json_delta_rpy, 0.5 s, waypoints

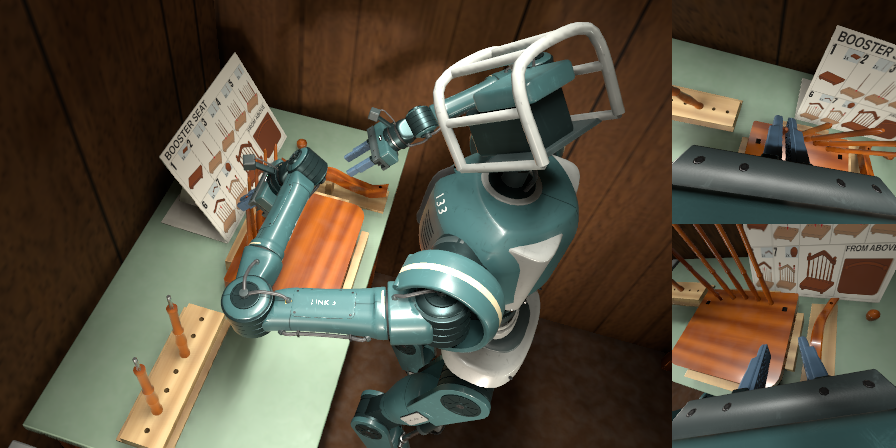R 404 -238 181, 63 40 -67, 53 -85 0, 40. L 519 68 283, 64 11 -76, 18 -98 0, 6. Base. Camera 35 763 1302, 22 -57 -79, -89 -44 7

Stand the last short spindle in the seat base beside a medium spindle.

{"right": {"position": {"x": 0.1, "y": 0.1, "z": -0.1}}, "left": {"position": {"x": 0.1, "y": 0.2, "z": -14.2}, "rotation": {"roll": 0.1, "pitch": 0.1, "yaw": 0.0}, "grip": 0.00}, "base": {"forward": -0.1, "left": 0.0, "turn_left": 0.0}}
